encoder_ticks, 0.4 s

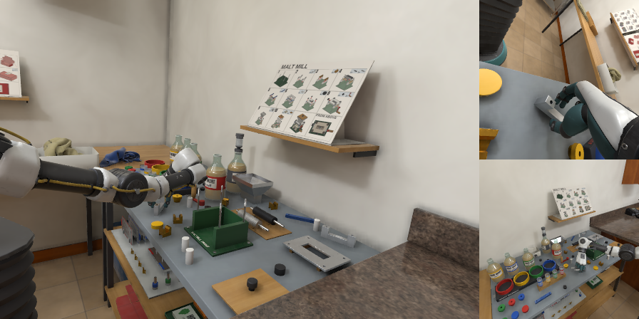R joints 68 7 30 -137 100 58, 636 -104 29, 24 11 -96, -42 91 0, 32, tips 15 23 124, 24 70 125, 6 70 125, -10 40 66, -22 39 59. Torso joints 278. Base. Camera -230 -815 471, 89 40 -22, 42 -90 8
2817,2132,2392,485,3181,2710,32,15,23,124,24,70,125,6,70,125,-10,40,66,-22,39,59,278,0,0,2048

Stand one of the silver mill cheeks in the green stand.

2828,2129,2342,479,3150,2684,21,15,29,124,24,63,125,6,63,125,-10,40,66,-22,39,59,278,0,0,2048
